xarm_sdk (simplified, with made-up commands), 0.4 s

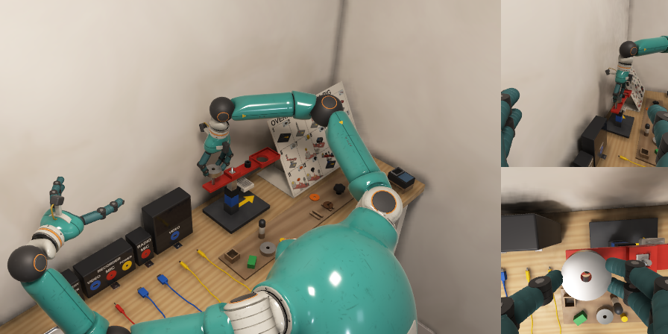R 552 -111 250, 16 3 -99, -1 -100 -3, 42, tips 0 -30 145, 12 29 146, -12 29 146. L 466 343 472, 50 -87 -7, -87 -49 -11, 126, tips 0 75 145, 12 -74 147, -12 -74 147. Base. Camera -445 738 1297, 55 -56 -62, -70 -71 2
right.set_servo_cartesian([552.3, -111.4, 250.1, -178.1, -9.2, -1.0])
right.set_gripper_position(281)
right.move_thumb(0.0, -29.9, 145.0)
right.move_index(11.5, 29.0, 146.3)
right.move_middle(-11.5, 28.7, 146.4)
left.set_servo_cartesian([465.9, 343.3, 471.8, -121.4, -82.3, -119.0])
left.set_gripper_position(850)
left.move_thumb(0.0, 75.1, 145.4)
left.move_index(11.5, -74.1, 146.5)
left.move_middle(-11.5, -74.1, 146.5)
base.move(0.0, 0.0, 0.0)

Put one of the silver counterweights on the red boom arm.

right.set_servo_cartesian([552.9, -110.4, 235.9, -178.1, -9.3, -1.0])
right.set_gripper_position(183)
right.move_thumb(0.0, -10.3, 139.0)
right.move_index(11.5, 13.2, 142.3)
right.move_middle(-11.5, 13.8, 142.5)
left.set_servo_cartesian([465.3, 343.1, 472.1, -121.2, -82.3, -119.2])
base.move(-0.1, -0.1, 0.0)
